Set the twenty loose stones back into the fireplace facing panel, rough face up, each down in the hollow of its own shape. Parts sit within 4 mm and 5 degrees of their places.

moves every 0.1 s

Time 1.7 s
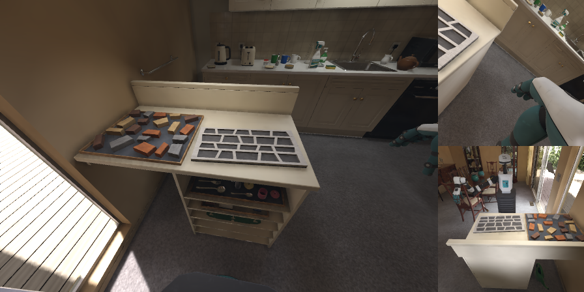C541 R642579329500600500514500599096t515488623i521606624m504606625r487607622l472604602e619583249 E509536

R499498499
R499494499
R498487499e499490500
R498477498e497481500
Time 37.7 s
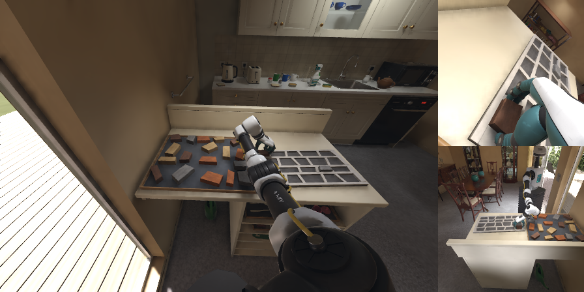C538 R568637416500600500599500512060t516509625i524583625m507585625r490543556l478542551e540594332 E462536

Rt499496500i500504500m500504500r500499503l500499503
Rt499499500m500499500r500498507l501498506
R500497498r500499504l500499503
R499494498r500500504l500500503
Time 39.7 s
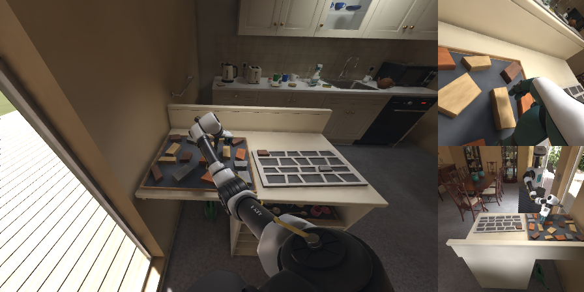C538 R503624410500600500562500579084t515497624i524596626m507596626r490540566l478539560e514606321 E462536

R431498492501476501500
R431497492501476501500
R432498492500476501500
R438498493500478500500
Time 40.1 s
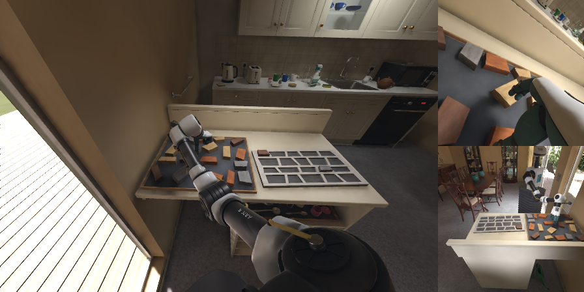C538 R476623408500600500533500594084t515497624i524596626m507596626r490540566l478539560e500604316 E462536

R446499494500481501500
R461499495501487501500
R476498497501492501500
R489498497500496500500
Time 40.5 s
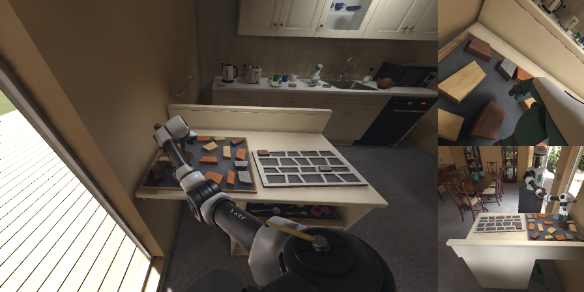C538 R459624406500600500513500599084t515497624i524596626m507596626r490540566l478539560e493600314 E462536

hold
hold
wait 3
R501499500
hold
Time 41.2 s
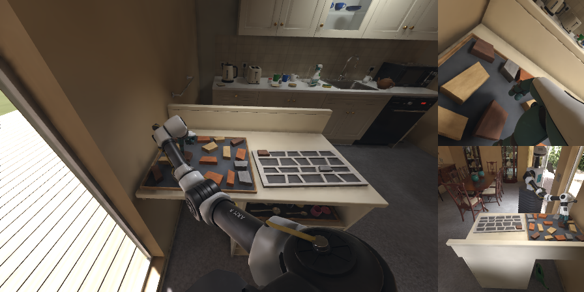C538 R458624406500600500512500599084t515497624i524596626m507596626r490540566l478539560e492600314 E462536

hold
hold
R498505498
R497512498
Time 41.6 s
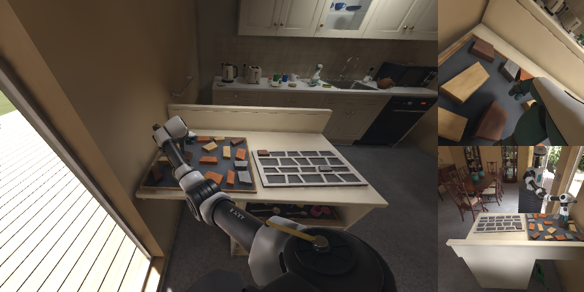C538 R458625406500600500512500599084t515497624i524596626m507596626r490540566l478539560e492600314 E462536

R496518497500501500500
R497517498
R498518498
R500517498
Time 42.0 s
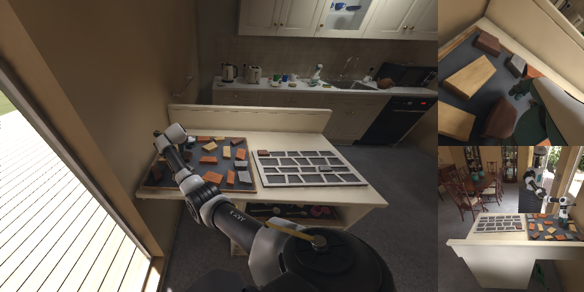C538 R457633406500600500513500599084t515497624i524596626m507596626r490540566l478539560e492601313 E462536

R500514498
R500510498
R500504499
hold
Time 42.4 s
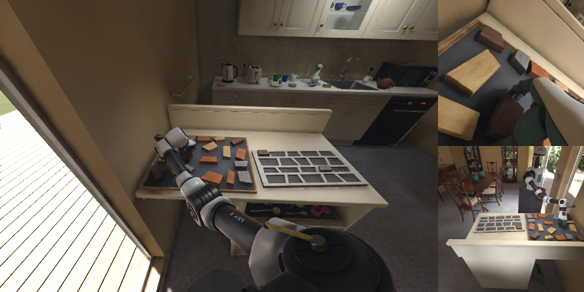C538 R457637406499600500513500599084t515497624i524596626m507596626r490540566l478539560e493603312 E462536

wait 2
Rt500511500i500489500m500488500
hold
Rt500511500i500489500m500488500
Rt500498500i499502500
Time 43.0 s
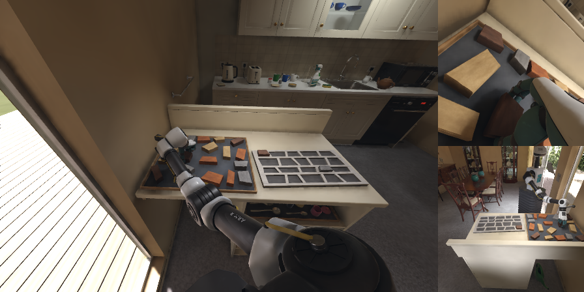C538 R457637406499600500513500599068t515504624i524588625m507585626r490540566l478539560e493603312 E462536

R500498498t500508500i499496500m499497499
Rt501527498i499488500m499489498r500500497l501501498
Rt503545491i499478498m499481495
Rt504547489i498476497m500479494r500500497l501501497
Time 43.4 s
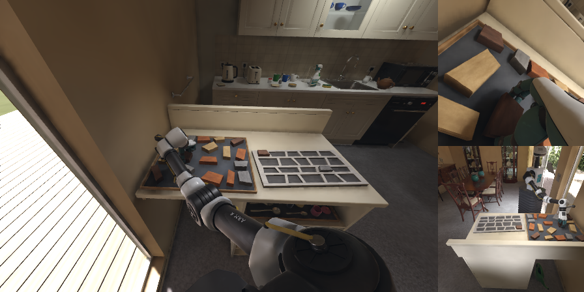C538 R457637406499600500513500599065t514506625i524588625m506584625r490540564l479539558e493603312 E462536

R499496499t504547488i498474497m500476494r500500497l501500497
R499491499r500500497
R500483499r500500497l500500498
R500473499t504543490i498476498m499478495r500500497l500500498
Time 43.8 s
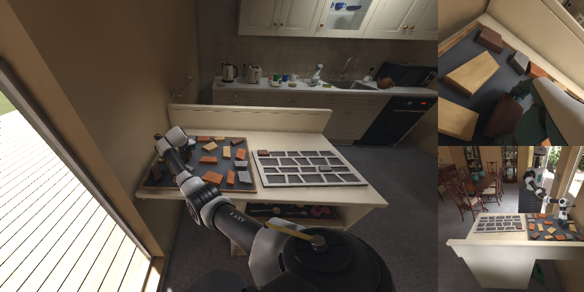C538 R457635406499600500513500599064t515507625i524588625m507584625r490540561l479540555e493602312 E462536

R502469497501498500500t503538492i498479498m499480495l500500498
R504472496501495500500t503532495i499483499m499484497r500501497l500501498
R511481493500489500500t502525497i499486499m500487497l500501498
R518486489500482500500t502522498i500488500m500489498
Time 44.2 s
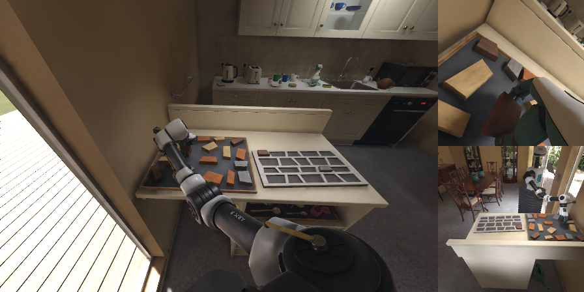C538 R459626405499600500506500600063t515507625i523587625m506583625r490541558l479540552e494603313 E462536

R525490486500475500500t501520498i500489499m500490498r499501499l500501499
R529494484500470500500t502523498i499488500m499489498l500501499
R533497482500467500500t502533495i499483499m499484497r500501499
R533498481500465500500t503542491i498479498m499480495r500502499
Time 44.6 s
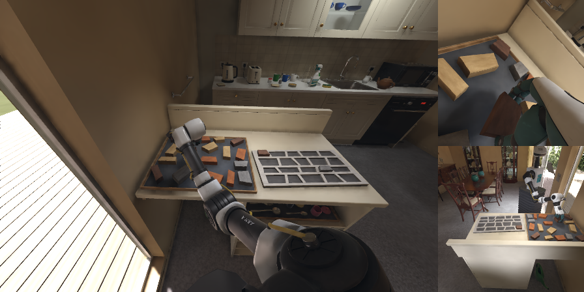C538 R470624399499600500468499595063t515507625i523587626m506583625r490542557l478542551e508613312 E462536

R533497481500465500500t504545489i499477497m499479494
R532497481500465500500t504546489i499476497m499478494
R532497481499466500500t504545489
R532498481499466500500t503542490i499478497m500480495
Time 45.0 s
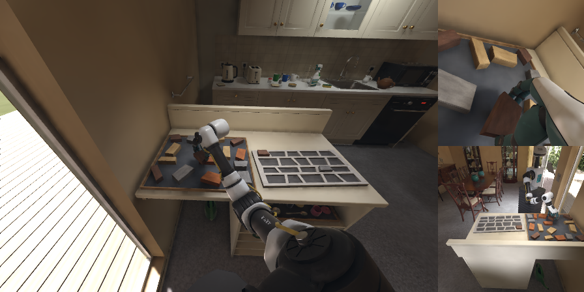C538 R482624392500600501428499569062t515507625i524586626m506583625r490543556l478542551e532616315 E462536

R533498482499466500500t503538492i499480498m500482496
R533498482499466500500t502534494i499482498m500484496
R533497482499466501500t502530495i499484499m499485497
R533497482499466501500t502528496i499485499m499486497
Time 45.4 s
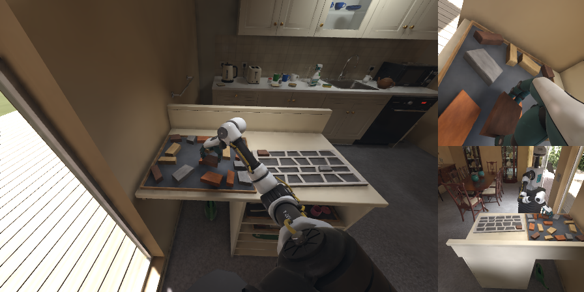C538 R495624385500600500404500529062t515507625i524586625m507583625r490543556l478542551e555609318 E462536

R534497482499466501500t502527497i499486499m500487498
R533497482499466500500t502526497m500488498
R531497483500468501500
R528497484499472501500t502530496i499485499m499486497
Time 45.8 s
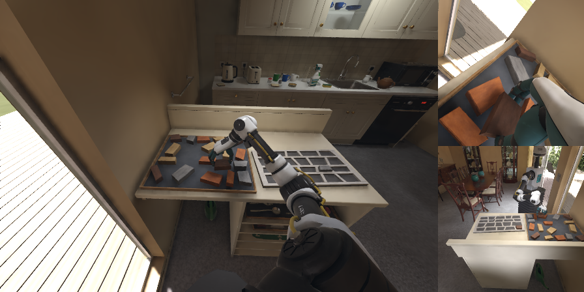C538 R507624379500600501402500483063t515507624i524586625m507583625r490543556l478542551e568599320 E462536

R523498487499478500500t502533495i499483499m499484497
R516498491499485500500t503536494i499482498m499483496
R508498495500491500500
R504497498
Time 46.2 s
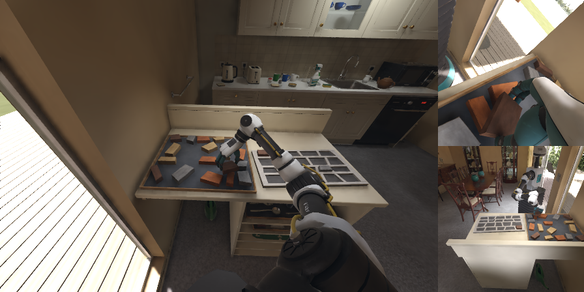C538 R514624375499600500408499460062t515507624i524586625m506582625r490543556l478542551e572596320 E462536

Rt502535494m500484496
hold
hold
Rt502534495i499483499m499485497 B500499499
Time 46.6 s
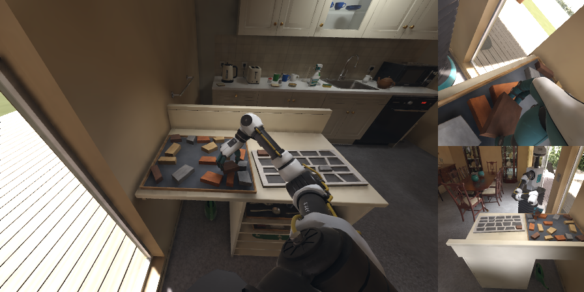C538 R515624375499600500409499459062t515507624i524586625m507582625r490543556l478542551e572596321 E462536

B498495497
B496490494
B494485491
B492480488
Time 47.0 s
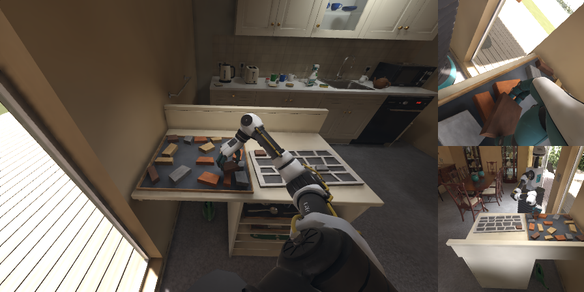C538 R516624375500600500409500459063t514507624i524586625m506582625r490543556l478542551e573596321 E462536

B490476485
B489471482
B487468479
Rt503534494m500484496 B485464477
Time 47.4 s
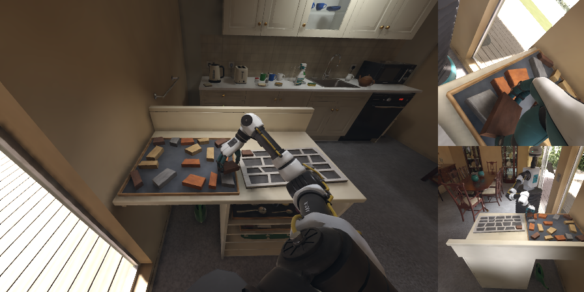C538 R515624375499600500409500459063t514507624i524586625m506582625r490543556l478542551e572596321 E462536

B484461476
B484459474
B482457473
B481456472
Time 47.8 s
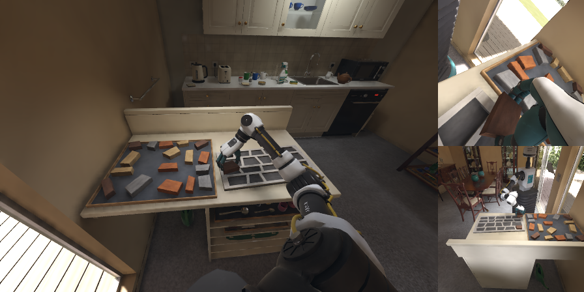C538 R515624375499600500409499459062t515507624i524586625m507582625r490543556l478542551e572596320 E462536

B481455472
Rt503533495m499485497 B482456472
B483456472
B483458473
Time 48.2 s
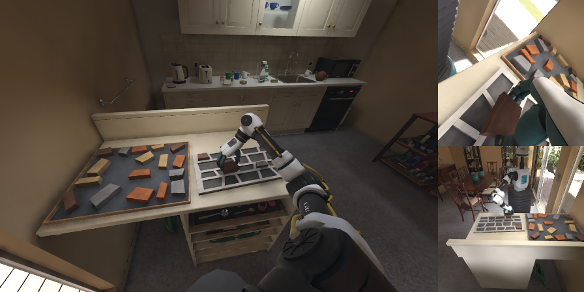C538 R515624375499600500409499459062t515507624i524586625m506582625r490543556l478542551e571596320 E462536

B484460475
B484463477
B486466478
B487469480
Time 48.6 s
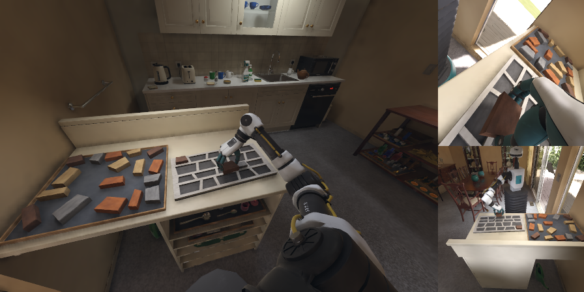C538 R514624375499600500409499459063t515507624i524586625m506582625r490543556l478542551e571596320 E462536

B490473483
B491478486
B493483489
B495487492
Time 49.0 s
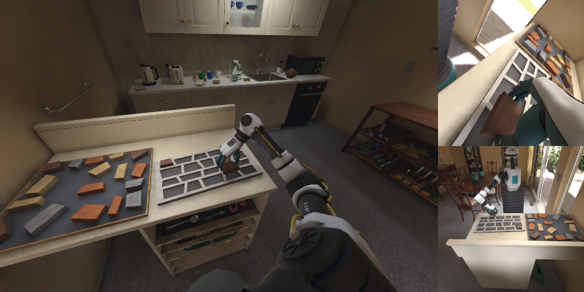C538 R514624375499600500409499459063t515507624i524586625m506582625r490543556l478542551e571596320 E462536

B498492496
hold
hold
hold
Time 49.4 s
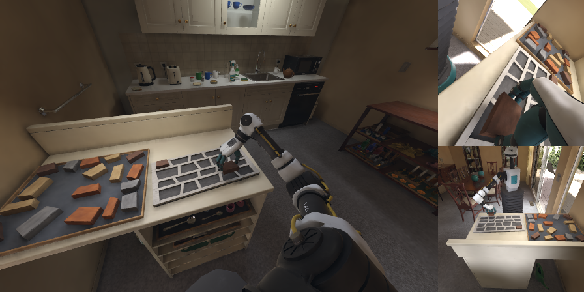C538 R514624375499600500409499459063t515507624i524586625m506582625r490543556l478542551e571596320 E462536

hold
hold
R503503499
R503509498500501500500
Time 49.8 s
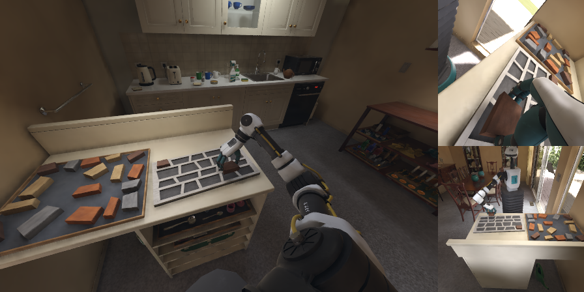C538 R515624375499600500409499459063t515507624i524586625m506582625r490543556l478542551e572596320 E462536

R503514498
R501515498
R500514498
R500512498
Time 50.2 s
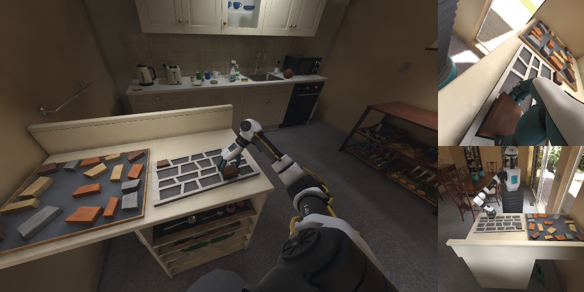C538 R516631375499600500408499460063t515507624i524586625m506582625r490543556l478542551e572598319 E462536

R500509499
R499508499
R499506498
R500505498
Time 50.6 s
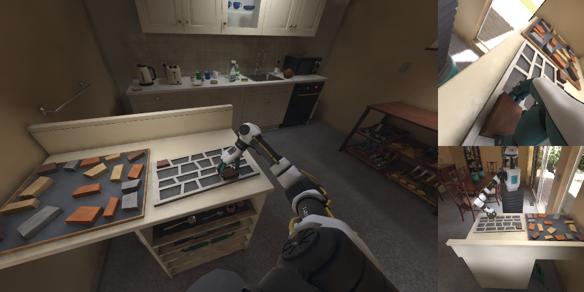C538 R516635375499600500408499460063t515507624i524586625m506582625r490543556l478542551e571600318 E462536

Rt501532495m500485497
R500500499
hold
hold
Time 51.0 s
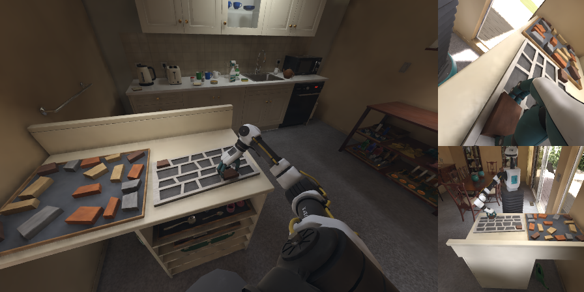C538 R516637375499600500408499460063t514507624i524586625m507583626r490543556l478542551e571601318 E462536

hold
Rt501516499i499492500m500492499
Rt501500500i499500500m500499500
Rt500498500i500502500m500502500
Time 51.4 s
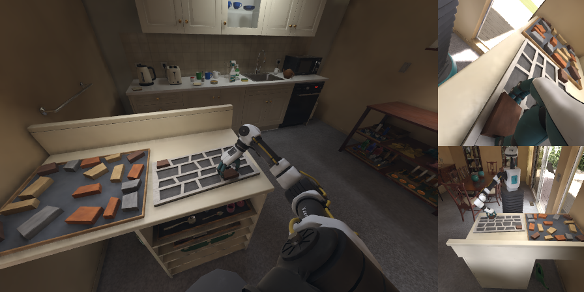C538 R516637375499600500408499460065t515505624i523587625m507583626r490543556l478542551e571601318 E462536

Rt500496500i500504500m500504500
Rt500494500i501508500m500510500r500499502l500499501
Rr500497503l501497503
Rt500499500i500501500m500505500r500499505l501498505
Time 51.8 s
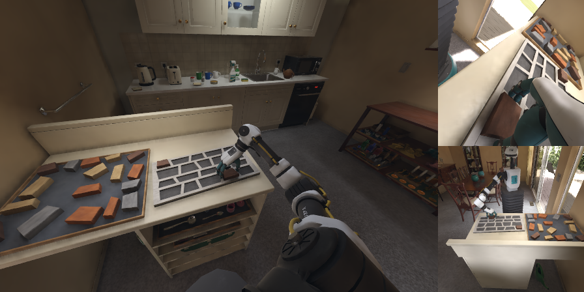C538 R516637375499600500408499460080t515499624i524595626m507592626r490541558l478540553e571601318 E462536

Rr500499503l500499503
R500497498r500500502l500500502
R500494498r500501504l500500502
R500487499r500500504
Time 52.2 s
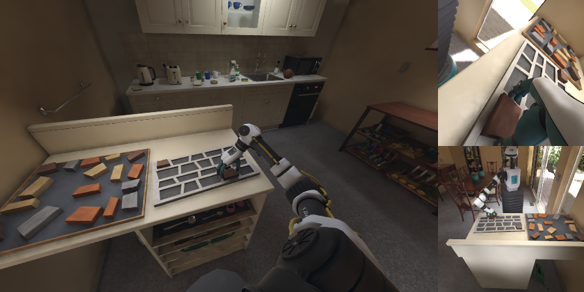C538 R516636375499600500408499460077t515501624i524592626m507593626r490541563l478539556e572600318 E462536

R500479499m499500499
R496475501500502500500t501488499i500513499m499512499l501500502
R489476503500505500500m500513500r500499501
R476480509500512500500r500499501
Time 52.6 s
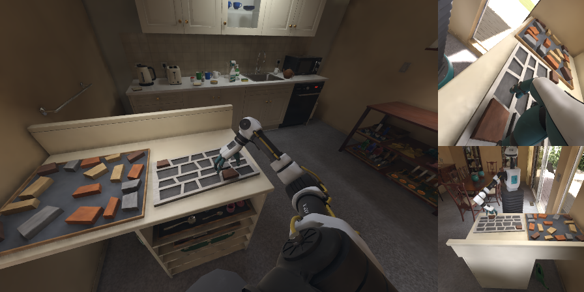C538 R513627376499600500407500464096t515490624i524604625m506603626r490541565l479539558e571598320 E462536

R462485516500519499500t500497499m500504500r500499501l500500501
R451490522500525499500r500500501l500500501
R446494524500527499500
R453497520501524500500
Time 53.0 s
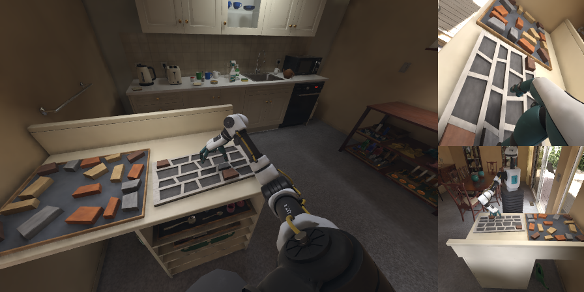C538 R495624385500600499400500497096t515489623i524605625m506605625r490540566l479539559e553605323 E462536

R467498514501517500500
R483499507501509500500
R494499502501504500500
hold
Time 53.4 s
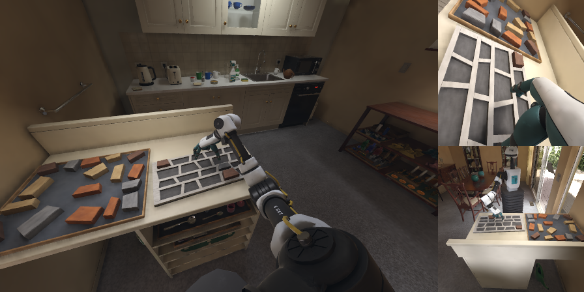C538 R488624388500600500400500509096t515489623i524605625m506606625r490540566l479539559e543607323 E462536

R500498499
hold
hold
B503505504
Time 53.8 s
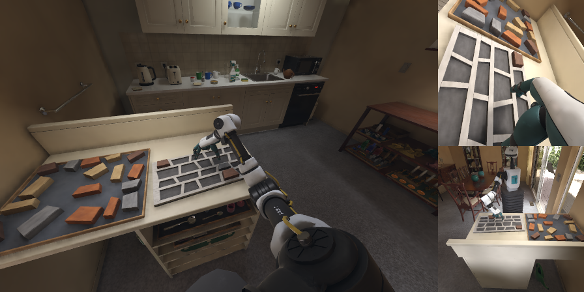C538 R488624388500600500400500509096t515489623i524605625m506606625r490540566l479539559e543607323 E462536

B508514510
B514526517
B519536524
B523545531
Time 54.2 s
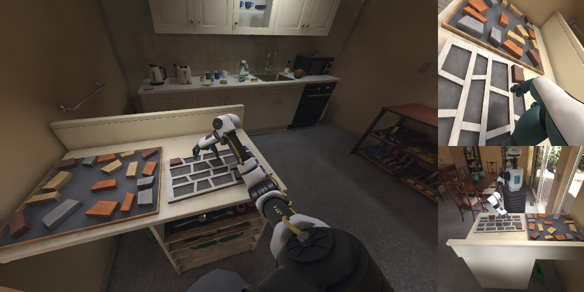C538 R487624387500600500400500509096t515488623i524605625m506606625r490540566l479539559e544608322 E462536

B527552536
B530558539
B532561541
B532562543
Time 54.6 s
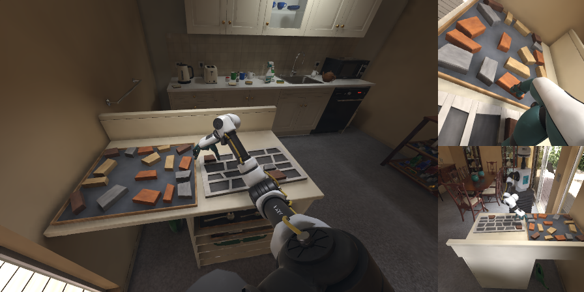C538 R488624388500600500400500509096t515488623i524605625m506606625r490540566l479539559e547607322 E462536

B531561543
R502498498 B530560541
B528555537
B525549534
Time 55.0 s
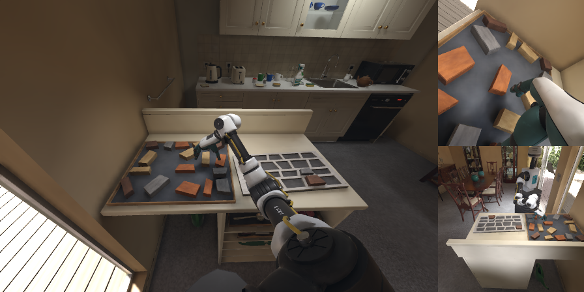C538 R489624388500600500400500509096t515488623i524605625m506606625r490540566l479539559e548607323 E462536

B521540528
B516530522
B511520514
B506510507
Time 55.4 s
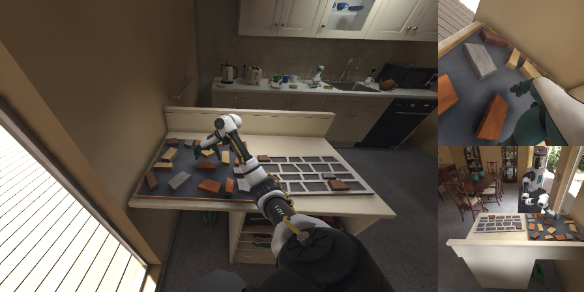C538 R490624388501600500400501509096t515488623i524605625m506606625r490540566l479539559e546607323 E462536

hold
hold
hold
hold
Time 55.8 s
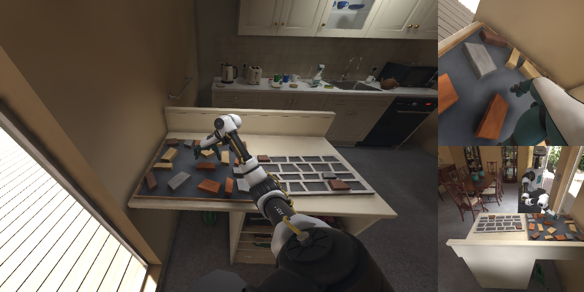C538 R488624388500600500400500509096t515488623i524605625m506606625r490540566l479539559e543607323 E462536

hold
R496504497500499500500
R496511497
R496517497500499500500
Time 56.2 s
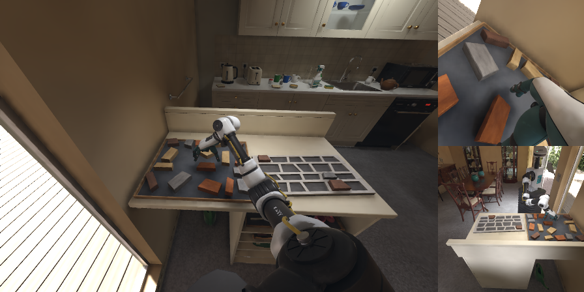C538 R487627388500600500400500508096t515488623i524605625m506606625r490540566l479539559e542608322 E462536

R496517497500499500500
R497518497
R498517498
R500514499
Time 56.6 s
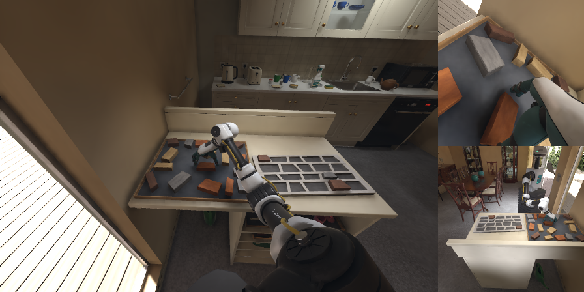C538 R486635387500600500400500507096t515488623i524605625m506606625r490540566l479539559e541611320 E462536

R500510499
R500505498
R500501498
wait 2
Rt500515502i500488501m500489500
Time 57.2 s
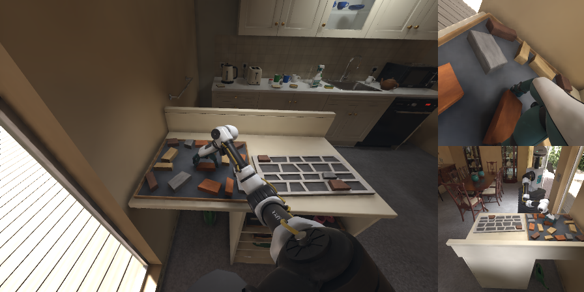C538 R487637387500600500400500507096t515488623i524605625m506606625r490540566l479539559e541612319 E462536

hold
Rt500508501i500488500m500489500
Rt500508501i500497501m500499500
Rt501527502i499488503m500492500r500500497l500500498
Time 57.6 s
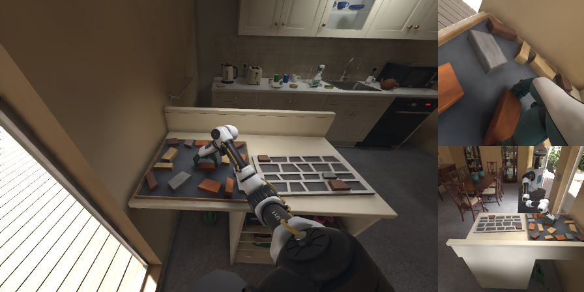C538 R487637387500600500400500507087t515494624i524598625m506595625r490540566l479539559e541612319 E462536

Rt502547498i498480503m500485499
R499495498t503550495i498474502m500480498r500500497l501500497
R498492498t504549493i498471501m500478497r500500497l501501497
R498483498r500500497
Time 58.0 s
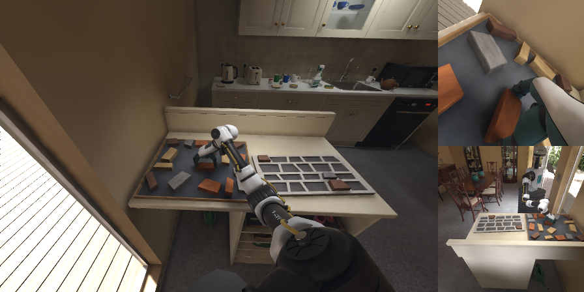C538 R486637387500600500400500507084t514499625i524600625m506596625r490540563l479539556e541612319 E462536

R499474498r500500497l501500498
R501470499500502500500r500500497l500500498
R505474501500505500500
R512480504500512500500t504548494r500501497l500500498
